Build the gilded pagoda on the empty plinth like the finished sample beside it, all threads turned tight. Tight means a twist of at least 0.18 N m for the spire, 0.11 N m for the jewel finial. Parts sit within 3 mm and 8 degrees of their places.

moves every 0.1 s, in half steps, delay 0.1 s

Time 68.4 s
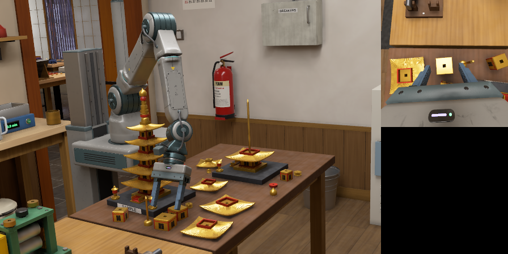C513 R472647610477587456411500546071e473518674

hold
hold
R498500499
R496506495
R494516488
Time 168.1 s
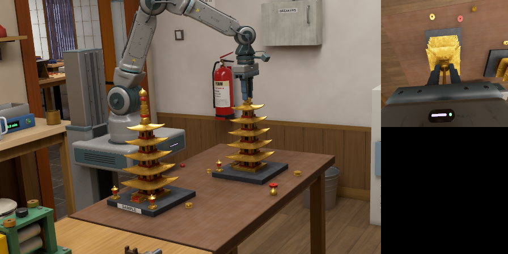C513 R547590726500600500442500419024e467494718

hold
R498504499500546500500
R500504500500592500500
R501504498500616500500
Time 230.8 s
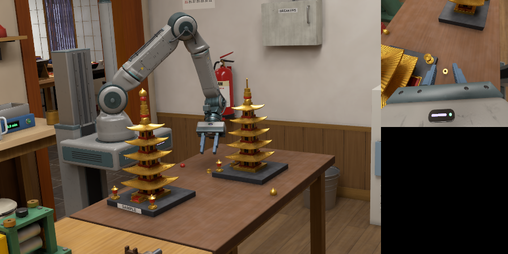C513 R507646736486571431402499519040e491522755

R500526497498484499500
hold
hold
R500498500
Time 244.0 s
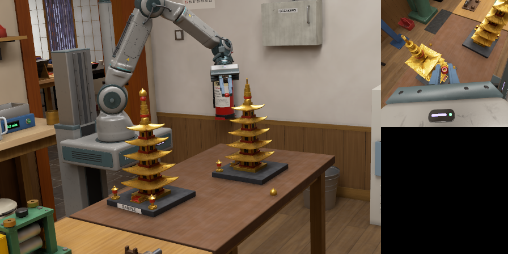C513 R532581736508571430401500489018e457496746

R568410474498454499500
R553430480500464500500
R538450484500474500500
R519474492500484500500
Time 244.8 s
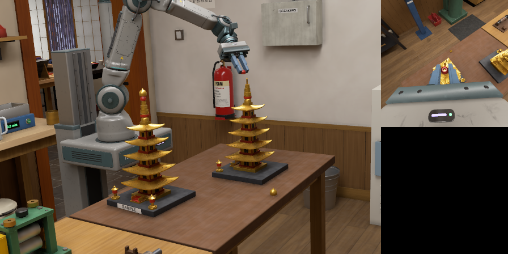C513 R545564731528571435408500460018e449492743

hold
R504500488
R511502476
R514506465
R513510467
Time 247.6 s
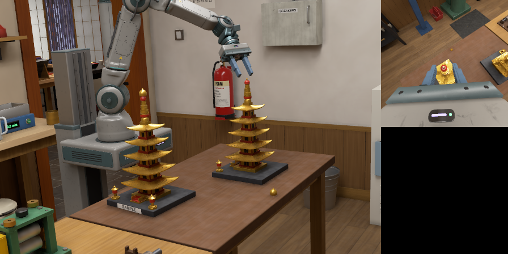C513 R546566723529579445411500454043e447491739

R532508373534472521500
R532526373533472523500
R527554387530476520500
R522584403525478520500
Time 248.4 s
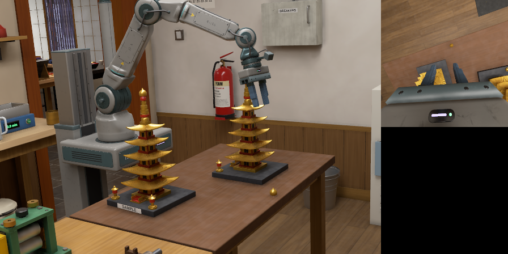C513 R555595684515598484428500430043e467505712

R511632453510490510500
R511632453510490510500
R511632453510490510500
R509632452510490510500
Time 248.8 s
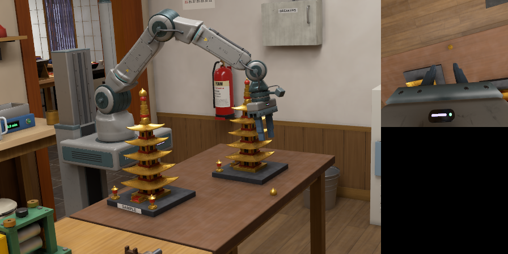C513 R558623674508599492434500425043e479521699

R510630455510490510500
R510622455510490510500e547604455
R507596465507492508500e536586470
R504564478504494505500
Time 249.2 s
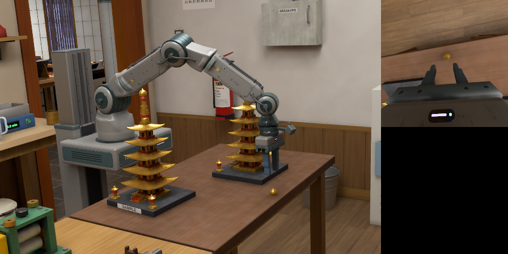C513 R560648665501600500439501421043e488542689

R501530488
hold
R501500498500500500500
hold
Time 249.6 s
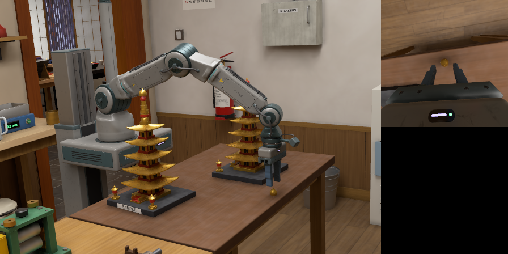C513 R560652664500600500440500420043e489546688

hold
R499510502
R498524503
R498536503
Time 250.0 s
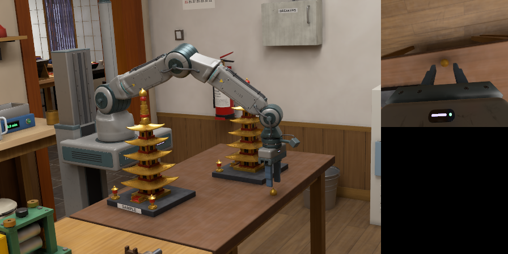C513 R560654664500600501440501420043e490547688

R500538500
R500534500
R500528500
R500516500
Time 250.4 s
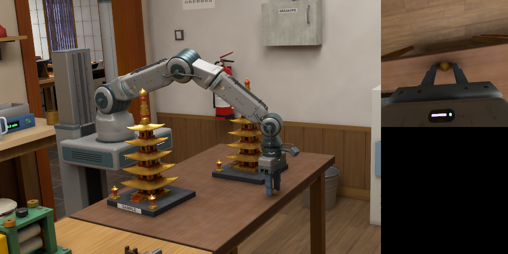C513 R560661664500600501440500420043e491551687

hold
hold
R500500500500500500489
hold
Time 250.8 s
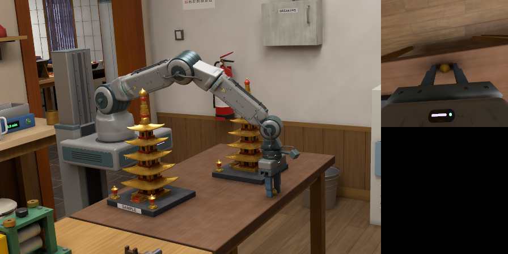C513 R560662664500600500440500420036e491552687

hold
hold
R499498502500500500468
hold
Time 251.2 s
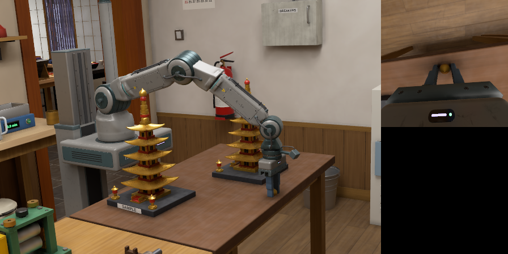C513 R560662664500600500440500420024e491552687

hold
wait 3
R500480500
R500458503
R497424518
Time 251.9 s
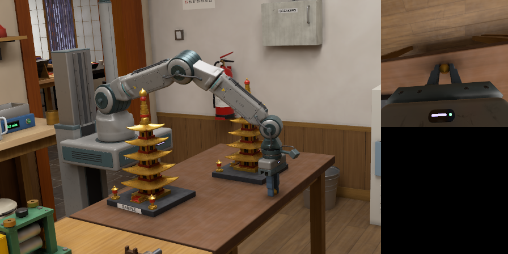C513 R560659664500600500440500420024e490549688

R490402535
R485384552
R485380562
R486378565
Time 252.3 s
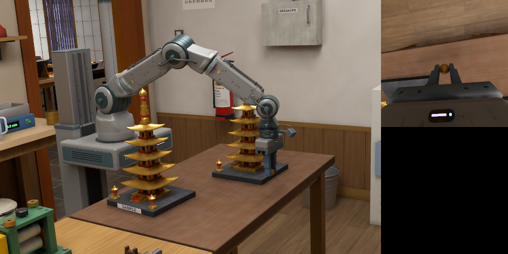C513 R558639672501600500440500420024e484531694

R484378566
R483376565
R483378565
R484378566
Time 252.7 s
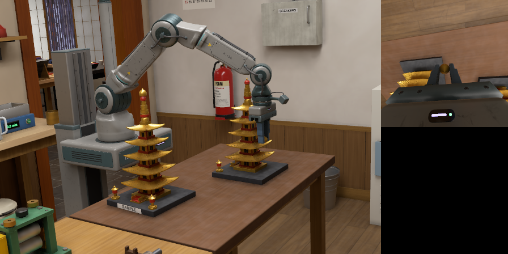C513 R554614686501600500440500420024e475515703

R486378565
R484378566e460448552
R483380565
R482384572
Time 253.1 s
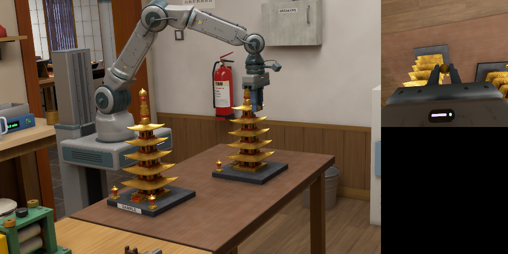C513 R551588699500600500440501420024e466504713

R482392579
R478414594
R475440604
R477470589
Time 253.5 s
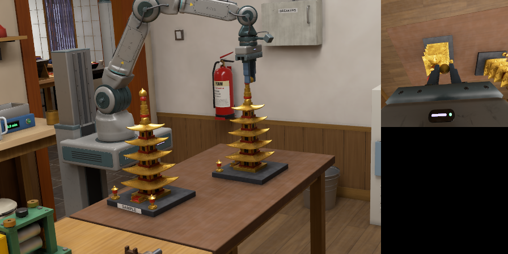C513 R547568717500600500440500420024e458497723

R484490563
R492502530
R497502510
hold
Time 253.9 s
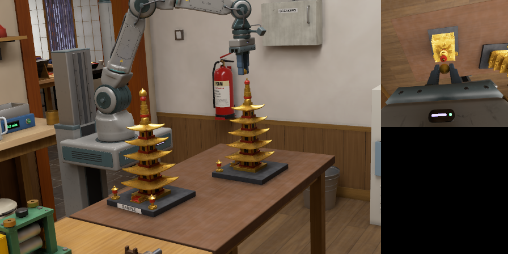C513 R544566728500600500440500420024e456496726

hold
R512506491
R521512486
R520514487
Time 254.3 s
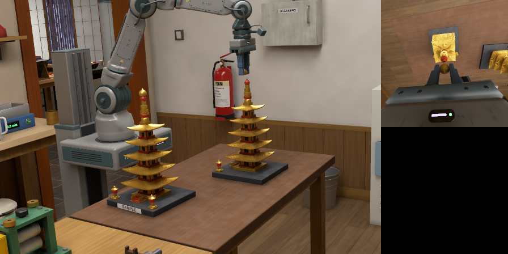C513 R546567727500600501440500420024e458497725

R506512495
R500510500
R498512499
R500514500
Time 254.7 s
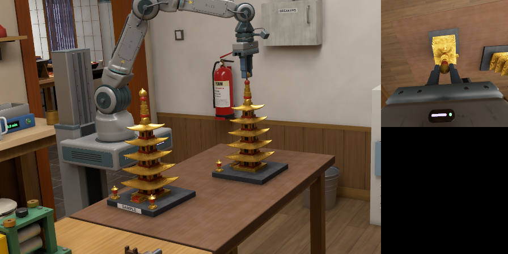C513 R547570726500600500440500420024e459498724

R500512500
R500506500
hold
hold
R500504500500544500500
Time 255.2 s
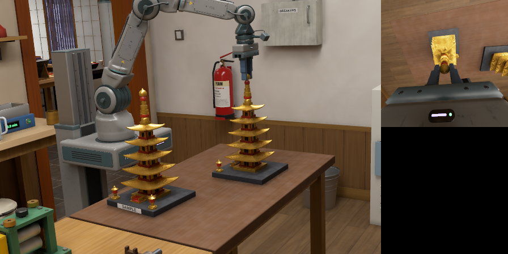C513 R547571726500600500440500420024e460498724

R500504500500588500500
R500504500500608500500
R500504500500610500500
R500504500500612500500
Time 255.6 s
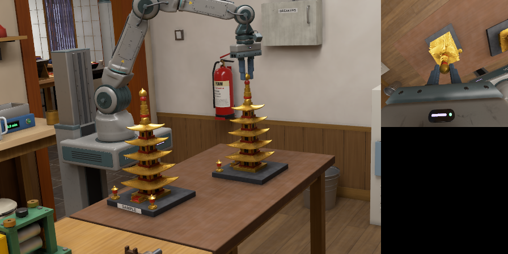C513 R547571726500600500406500466024e460497727

R500504500501612498500
R500504500501610498500
R500504500500610500500
R500502500500612500500
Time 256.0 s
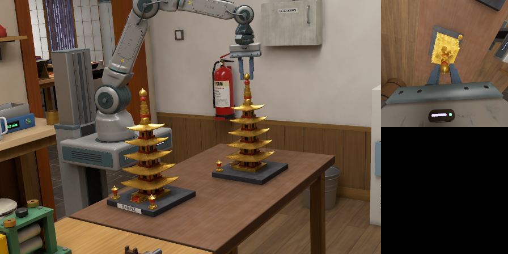C513 R547571726501600500409501542024e459497730

R499502502500612500500
R499502502500610500500
R499502502501610498500
R499502502501610498500
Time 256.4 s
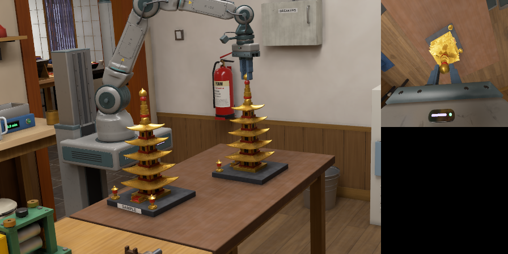C513 R547571726500600499465501594024e460497733

R499502502503610500500
R499502502502610501500
R499502502502610501500
R499502502500610500500
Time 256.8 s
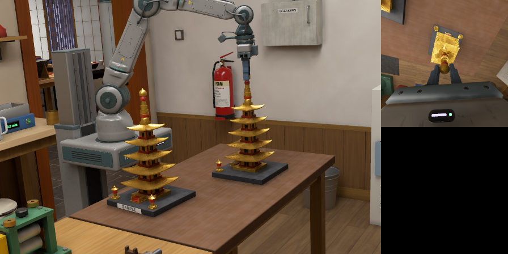C513 R547571727500600499541500591024e460497736

R499502502501610498500
R499502502501610498500
R499502502502610501500
R500500500502610501500
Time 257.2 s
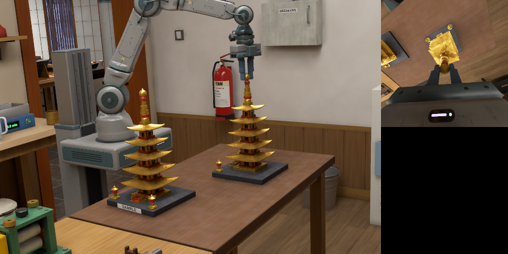C513 R547571727500600499593500536024e461497739

R500500500501610498500
R500500500500610500500
R500500500500610500500
R500500500500610500500e503504522
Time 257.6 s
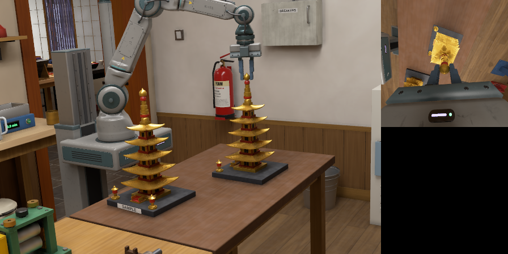C513 R547571727499600500591501460024e461497741

R500500500501610498500
R500500500501610498500
R500500500500606500500
R500500500500584500500
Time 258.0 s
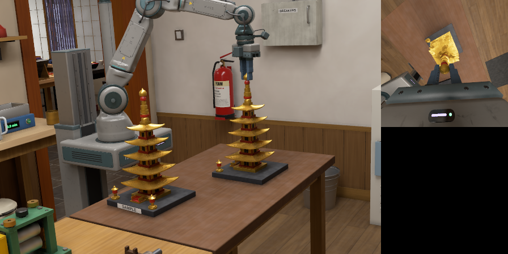C513 R547571727500600501537501407024e462498745

R500500500500558500500
R500500500500530500500
hold
hold
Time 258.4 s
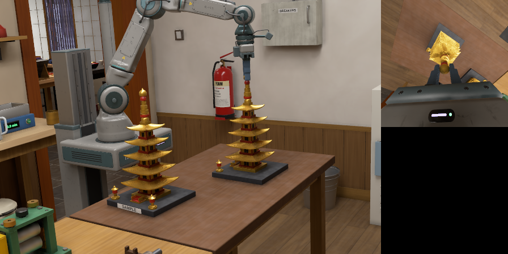C513 R547571727500600500501500400024e462498746

R500500500500500500510
hold
hold
hold
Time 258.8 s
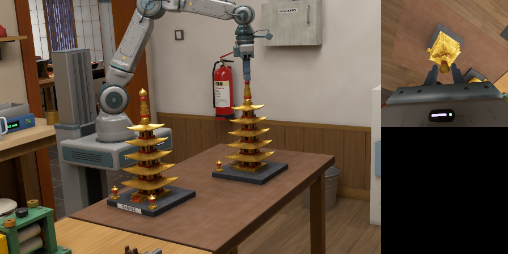C513 R547571727500600500501500400034e462498746

R501500498500492500500
R500500500500456500500
R498500499500416500500
R498498499500394500500
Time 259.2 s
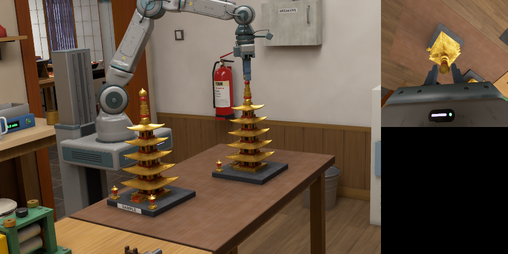C513 R547571727500600500521501402034e462498745

R498498499500390500500
R500500500500390500500
R500500500500390500500
R500500500500390500500
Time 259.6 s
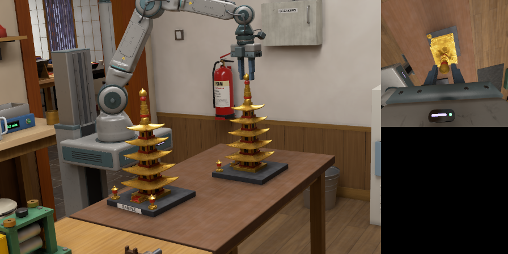C513 R547571727500600500584500445034e461497742

R500498500500388500500
R499500502500388500500
R500500500500390500500
R500500500500390500500
